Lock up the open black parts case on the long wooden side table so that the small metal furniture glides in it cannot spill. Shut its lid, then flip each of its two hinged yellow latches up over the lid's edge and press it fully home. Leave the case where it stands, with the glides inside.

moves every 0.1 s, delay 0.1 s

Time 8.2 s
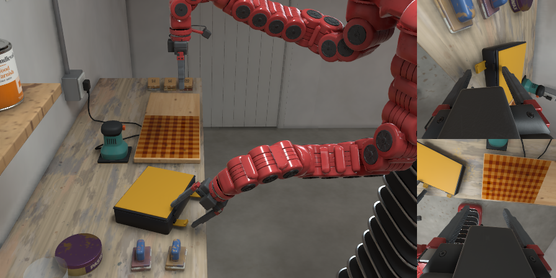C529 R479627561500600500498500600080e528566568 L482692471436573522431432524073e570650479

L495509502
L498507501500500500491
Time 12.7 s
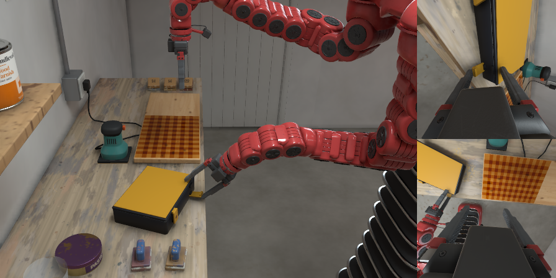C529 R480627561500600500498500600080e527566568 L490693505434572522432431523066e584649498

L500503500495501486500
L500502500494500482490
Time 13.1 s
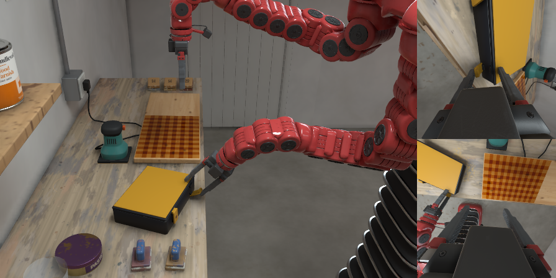C529 R480627561500600500498500600080e527565568 L490691505441578520426438526054e578646499

L498502501492500480487
L497502501493500482483
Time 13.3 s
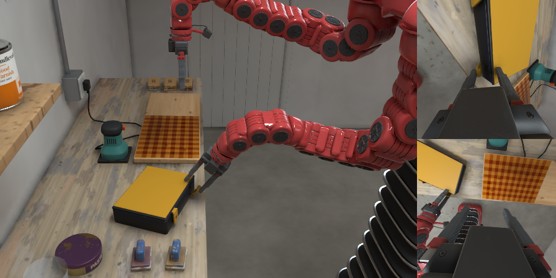C529 R480627561500600500498500600080e527565568 L489690506450585517420447527046e572643498

L497504501
L498505500497500491489
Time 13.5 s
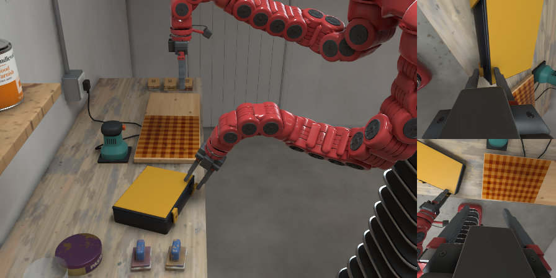C529 R480627561500600500498500600080e527565568 L488689506457589514416455529032e565639498

L497506501
L498506501499500497494
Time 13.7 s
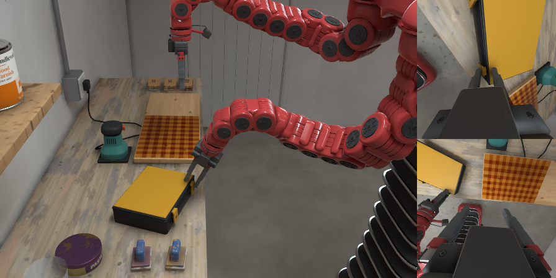C529 R480627561500600500498500600080e527566568 L487688506461591513414459530023e562638497

L497507501501500502500
L496507501502500506500
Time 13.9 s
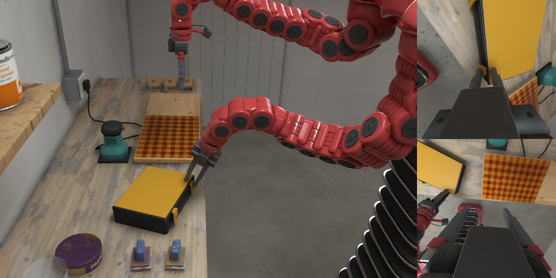C529 R480627561500600500498500600080e527566568 L487688506462592512413460530023e561637497

L497507501502500506500
L499507500501501504505
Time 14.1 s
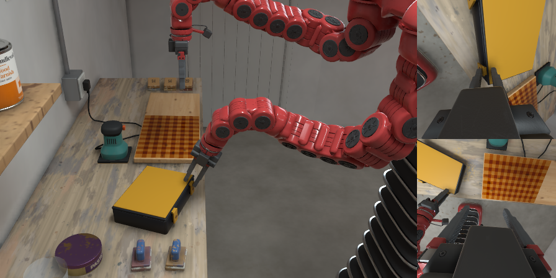C529 R480627561500600500498500600080e527565568 L486688506460591513414458529022e562638497

hold
hold
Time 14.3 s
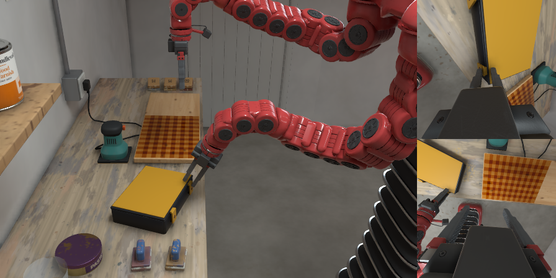C529 R480627561500600500498500600080e527565568 L486688507456589514416454528021e564639498

hold
hold
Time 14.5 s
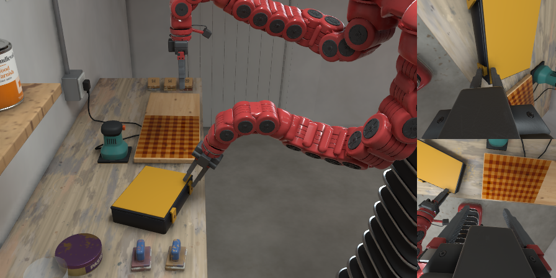C529 R480627561500600500498500600080e527565568 L486688506456588515416453529021e565639498

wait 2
L505496496499500497510
L510486493499500497540
L516476492501500502540
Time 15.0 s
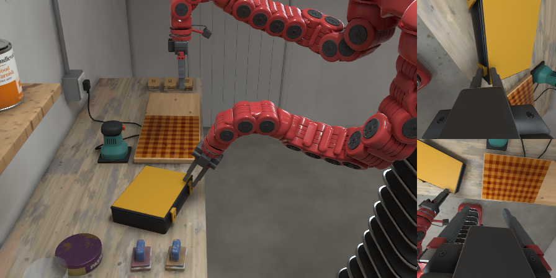C529 R480627561500600500498500600080e527565568 L486688506456589514416454529021e565639498

L521469493504500511540
L527465493507500518540e551499514
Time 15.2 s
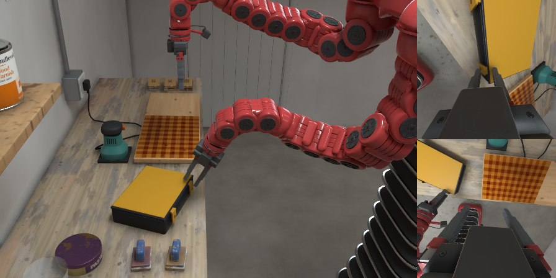C529 R479628561500600500498500600080e527566568 L488686505457589514416454529034e566638499

L530463491508500522532e560500512
L530467489507499522500e561503507
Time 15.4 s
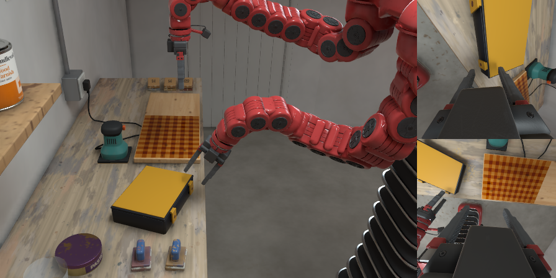C529 R479627561500600500498500600080e528566568 L490682505452586517419449528056e573638501

L526470489507499521500e555508500
L518480490504499515500e538510496
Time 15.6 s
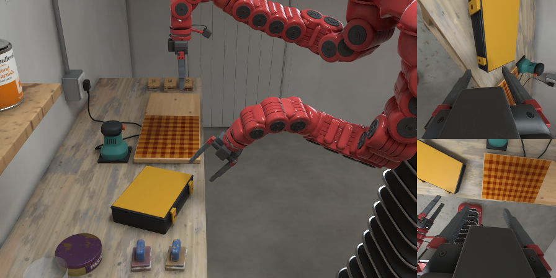C529 R480627561500600500498500600080e527566568 L495676504442578521426438526073e583638503

L510488493502499509500
hold
